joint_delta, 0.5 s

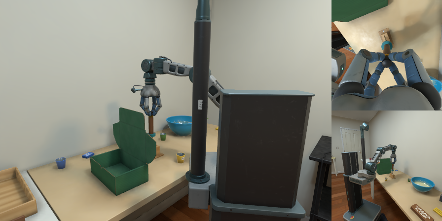R joints 8 -85 36 52 16 93 73, 332 420 270, 0 -1 -100, 98 -22 0, 20, tips 0 -20 156, 20 0 156, 0 20 157, -19 0 157. Torso joints 576. Base. Camera -740 189 504, 97 13 -20, 13 -99 0

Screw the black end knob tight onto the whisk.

R400559472545825483857485t500511494i483500491m500482490r518500490 B500500500
